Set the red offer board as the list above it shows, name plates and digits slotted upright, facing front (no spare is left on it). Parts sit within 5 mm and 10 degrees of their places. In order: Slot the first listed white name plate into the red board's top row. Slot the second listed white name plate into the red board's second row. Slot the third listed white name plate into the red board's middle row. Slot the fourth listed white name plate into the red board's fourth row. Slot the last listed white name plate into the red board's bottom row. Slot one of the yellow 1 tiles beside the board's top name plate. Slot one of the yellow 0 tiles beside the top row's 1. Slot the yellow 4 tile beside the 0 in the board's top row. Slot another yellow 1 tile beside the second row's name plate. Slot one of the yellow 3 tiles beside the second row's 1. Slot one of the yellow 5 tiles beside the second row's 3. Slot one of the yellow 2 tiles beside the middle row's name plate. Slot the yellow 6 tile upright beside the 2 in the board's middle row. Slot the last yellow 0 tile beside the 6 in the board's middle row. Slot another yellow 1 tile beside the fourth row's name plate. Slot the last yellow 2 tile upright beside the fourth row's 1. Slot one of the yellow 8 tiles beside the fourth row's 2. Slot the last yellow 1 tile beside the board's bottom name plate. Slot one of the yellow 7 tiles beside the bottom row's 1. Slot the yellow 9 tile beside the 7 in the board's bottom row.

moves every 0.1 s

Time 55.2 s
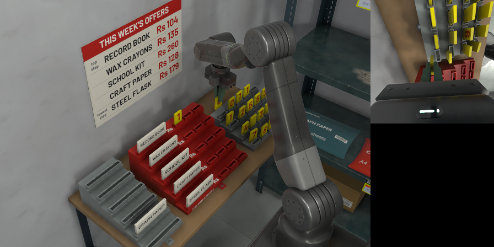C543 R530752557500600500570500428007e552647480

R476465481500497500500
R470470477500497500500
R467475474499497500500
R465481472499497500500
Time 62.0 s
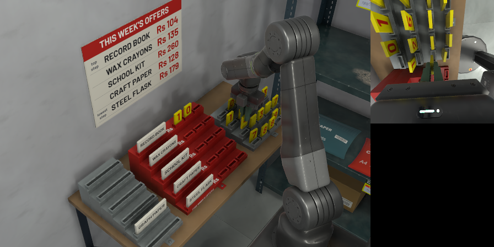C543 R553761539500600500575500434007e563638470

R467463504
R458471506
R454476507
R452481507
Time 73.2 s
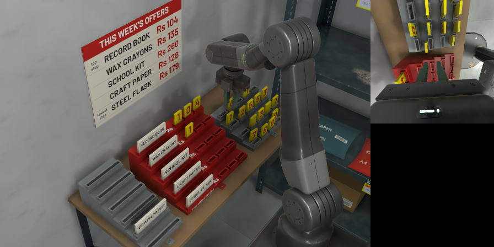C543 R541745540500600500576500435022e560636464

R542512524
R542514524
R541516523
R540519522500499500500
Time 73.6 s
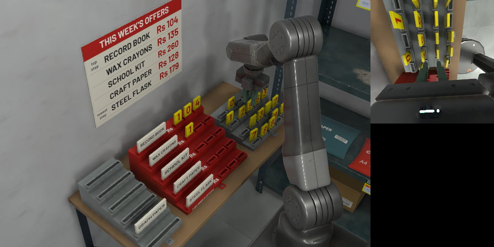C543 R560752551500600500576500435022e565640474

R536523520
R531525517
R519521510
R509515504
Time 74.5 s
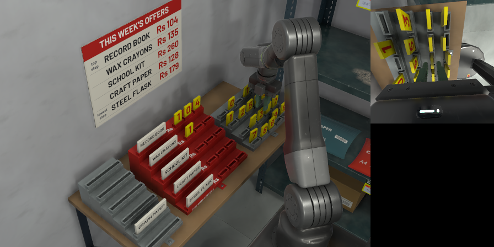C543 R571763558500600500577500436022e569647485

R501507500501501500500
R502513501501502500500
R502515501
R501512499
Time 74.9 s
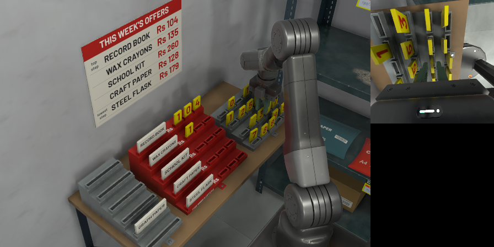C543 R572768558500600500575500434022e569649488

R500506498
hold
hold
R500499499500500500478
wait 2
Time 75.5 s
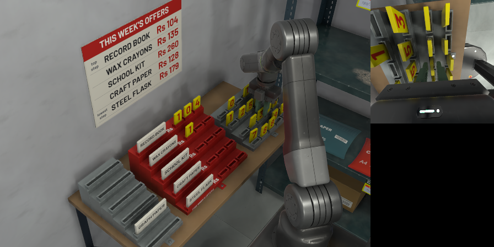C543 R572770558500600500575500434022e569650489

hold
hold
hold
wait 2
R500492499
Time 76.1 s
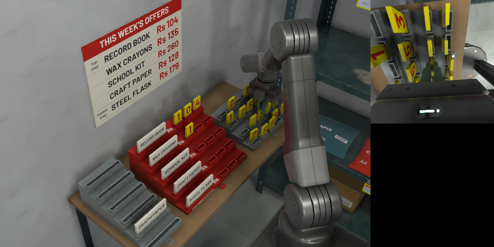C543 R572770558500600500575500434007e569650489

R500483499
R499469498
R496459497
R484459490
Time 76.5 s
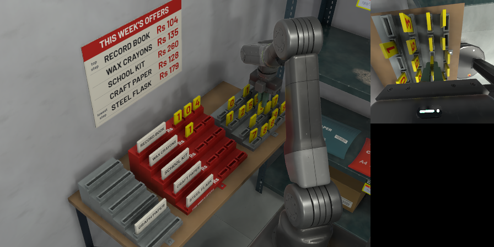C543 R571758558500600501575501434007e570645483

R470467483
R460476478
R456483477
R455489476500500500500
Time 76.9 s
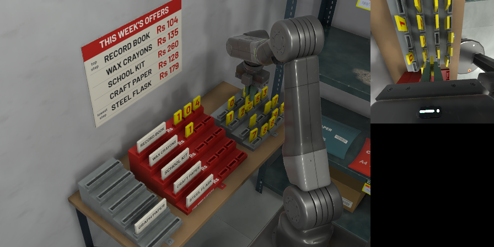C543 R555747550500600501575500434007e565639472

R454492475
R454494475
R454496476
R454499475
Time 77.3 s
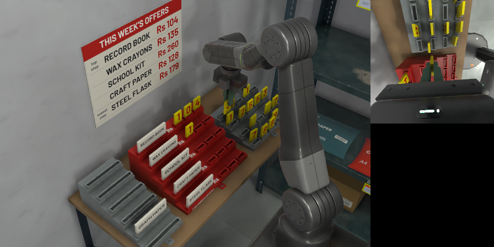C543 R535744540500600501575500434007e558637464

R454500475
R456502477
R460505479
R472508484
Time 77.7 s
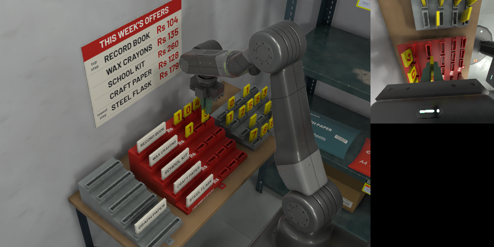C543 R515746530500600501575500434007e551637460

R484508490
R494504496
hold
hold
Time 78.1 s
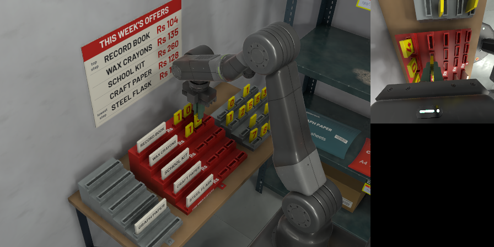C543 R511748528500600501575500434007e549638460

hold
hold
R502501500
R503502501
R502504501
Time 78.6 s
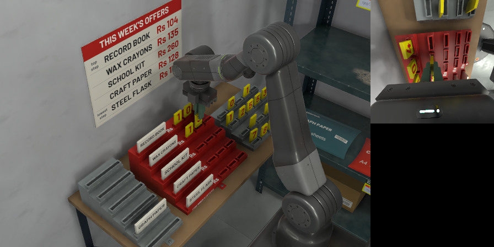C543 R511749528500600501575500434007e549638461

R501505500
R501508499
R501509499
R501507499
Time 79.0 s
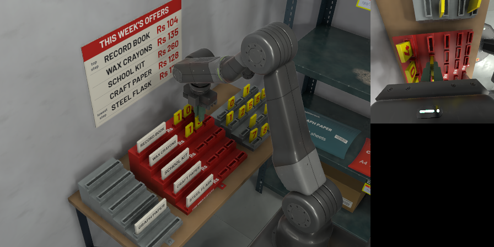C543 R511752529500600501575500434007e547639462

R501503499
R501501499
hold
hold
R500499499500500500515
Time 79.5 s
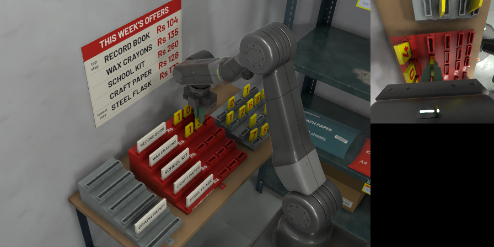C543 R511753529500600500575500434007e547640463

hold
hold
hold
hold
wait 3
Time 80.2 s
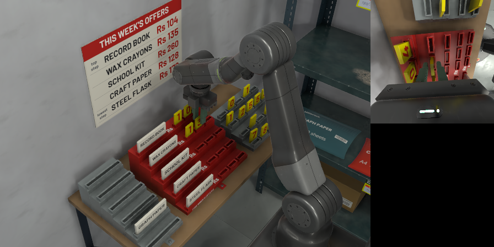C543 R511753529500600500575500434022e547640463

R501492499
R503484500
R511475507
R520471515
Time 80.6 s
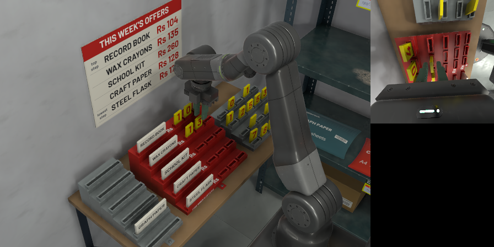C543 R513747530500600500575500434022e550638461

R531479523
R538492528
R541502531
R542507531
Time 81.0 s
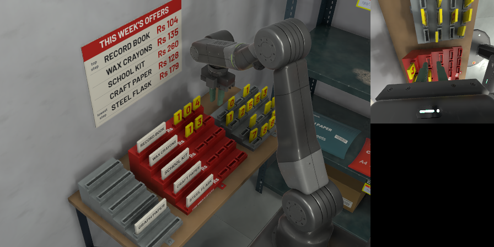C543 R529742542500600500575500434022e556638465

R541511530500499500500
R540514529
R540516529
R539519528
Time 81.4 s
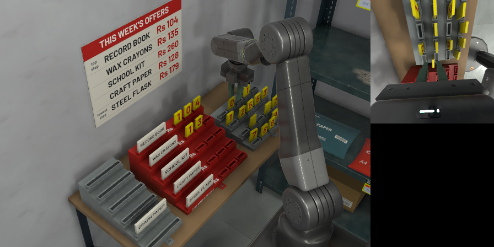C543 R547748555500600500576500435022e561643476

R536521527
R532521524
R523517516
R513512508
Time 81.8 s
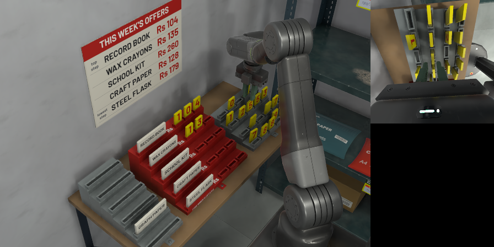C543 R560758565500600500576500435022e565649487

R505506501
hold
hold
R500499499
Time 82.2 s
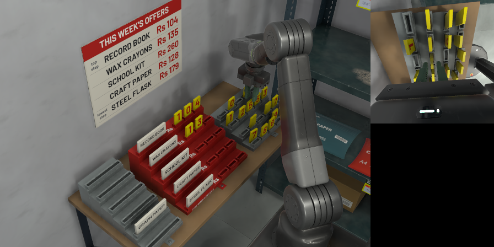C543 R562759566500600500576500435022e565650488

R500501499
R500507499
R499514499
R499515499500501500500
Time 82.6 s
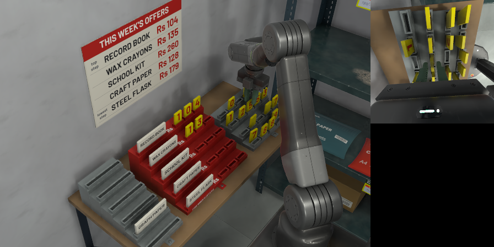C543 R561764566500600500576500435022e564651490

R500512499
R500506499
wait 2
R500499499500500500478
hold
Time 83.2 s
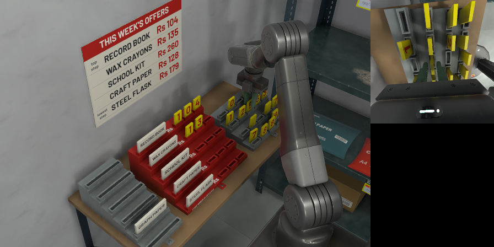C543 R561766566500600500575500434022e564653492

hold
hold
hold
hold
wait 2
